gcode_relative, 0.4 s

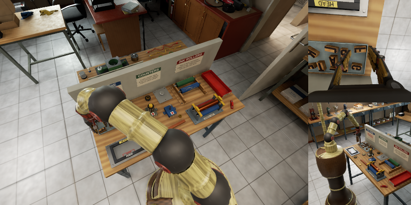R 453 534 73, 0 0 -100, -46 89 0, 60. Base. Camera 47 194 999, 53 -5 -85, -9 -100 1

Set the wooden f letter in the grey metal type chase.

G91 G1 X0.7 Y3.2 Z-25.1 A-0.1 B0.1 C0.0 S43.9
